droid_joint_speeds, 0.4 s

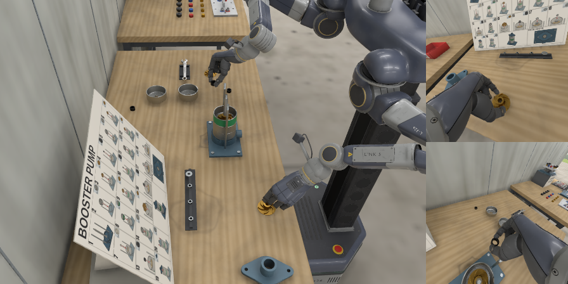R joints 19 105 -94 106 64 -101 150, 496 -70 218, 33 21 -92, 53 -84 0, 7, tips 15 32 124, 15 62 126, 6 45 63, -10 42 56, -22 42 51. L joints 105 90 -133 132 7 -37 114, 339 314 55, 22 -32 -92, -82 -57 1, 19, tips 15 -23 125, 15 -70 125, 6 -44 74, -10 -40 66, -21 -39 59. Torso joints 550. Base. Camera 586 985 959, -6 -71 -70, -100 7 2

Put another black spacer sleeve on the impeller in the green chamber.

[-0.59, 0.06, 0.10, -0.21, 0.24, -0.40, 0.29, 1.00, -0.002, -0.019, 0.004, -0.002, 0.015, 0.005, 0.000, -0.003, 0.003, -0.002, 0.001, 0.003, -0.001, 0.000, 0.003, -0.01, 0.00, 0.00, 0.01, 0.01, -0.01, 0.00, 0.80, 0.000, 0.000, 0.000, 0.000, 0.000, 0.000, 0.000, 0.000, 0.000, 0.000, 0.000, 0.000, 0.000, 0.000, 0.000, -0.001, 0.000, 0.000, 0.000]
